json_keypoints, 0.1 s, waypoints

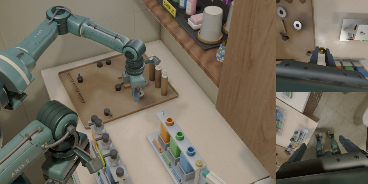R 416 -9 353, 0 0 -100, 0 -100 0, 110. L 336 522 138, -1 0 -100, 59 -81 -1, 21. Base. Camera 750 -380 1063, -30 67 -67, 92 39 -2
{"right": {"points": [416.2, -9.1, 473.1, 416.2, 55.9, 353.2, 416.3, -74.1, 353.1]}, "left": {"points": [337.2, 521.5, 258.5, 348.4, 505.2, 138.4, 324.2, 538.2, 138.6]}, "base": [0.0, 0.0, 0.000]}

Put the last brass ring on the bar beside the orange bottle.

{"right": {"points": [416.3, -9.2, 473.1, 416.3, 55.9, 353.2, 416.3, -74.1, 353.1]}, "left": {"points": [433.5, 497.7, 278.5, 445.5, 484.9, 158.4, 421.3, 511.2, 158.5]}, "base": [0.1, 0.0, 0.000]}
